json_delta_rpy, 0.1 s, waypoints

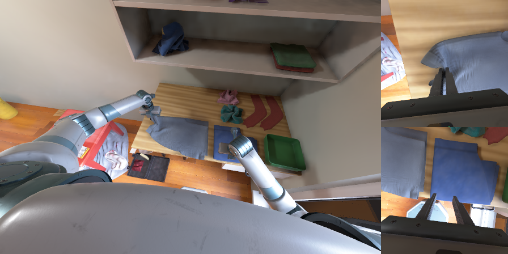R 422 -147 922, 26 0 -97, 0 -100 0, 50. L 597 353 852, 0 -7 -100, 9 -99 7, 7. Base. Head 10 58. Camera 123 13 1642, 52 9 -85, 17 -98 0

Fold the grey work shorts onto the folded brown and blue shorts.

{"right": {"position": {"x": -0.1, "y": -0.2, "z": -0.2}}, "left": {"position": {"x": 0.1, "y": -5.8, "z": 6.7}, "rotation": {"roll": 0.1, "pitch": 0.1, "yaw": 0.0}, "grip": 0.04}, "base": {"forward": 0.7, "left": 0.0, "turn_left": 0.0}, "head": {"pan": -0.2, "tilt": -0.1}}
